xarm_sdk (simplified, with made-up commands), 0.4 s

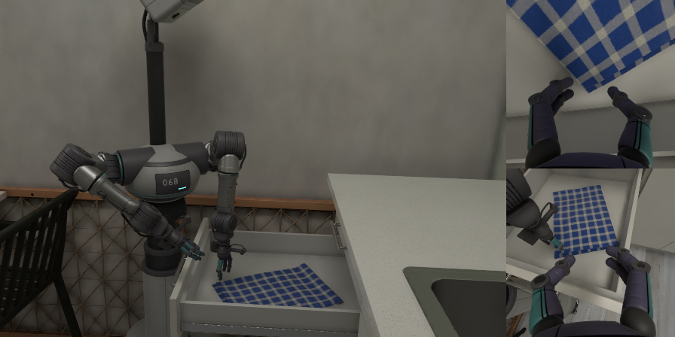R 360 -24 814, 17 75 -64, 97 -23 0, 33, tips 0 -23 96, 8 22 97, -8 22 97. L 270 96 673, -2 1 -100, 67 -74 -2, 37, tips 0 25 96, 8 -24 97, -8 -24 96. Camera 1380 -451 1382, -83 48 -29, 49 87 2
right.set_servo_cartesian([360.2, -24.1, 814.5, -179.6, -50.2, 76.7])
right.set_gripper_position(340)
right.move_thumb(0.0, -22.9, 95.9)
right.move_index(7.6, 21.7, 97.0)
right.move_middle(-7.6, 21.7, 97.0)
left.set_servo_cartesian([270.1, 96.3, 673.0, -179.1, 0.6, 42.4])
left.set_gripper_position(379)
left.move_thumb(0.0, 24.7, 96.0)
left.move_index(7.6, -23.8, 96.9)
left.move_middle(-7.6, -23.7, 96.5)

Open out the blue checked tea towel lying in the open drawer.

right.set_servo_cartesian([360.2, -24.3, 814.5, -179.6, -50.2, 76.7])
right.set_gripper_position(348)
right.move_thumb(0.0, -23.6, 96.4)
right.move_index(7.6, 21.9, 97.0)
right.move_middle(-7.6, 21.9, 97.0)
left.set_servo_cartesian([277.7, 96.1, 666.0, -178.8, 0.5, 60.1])
left.set_gripper_position(384)
left.move_thumb(0.0, 24.9, 96.0)
left.move_index(7.6, -23.6, 96.9)
left.move_middle(-7.6, -23.5, 96.5)
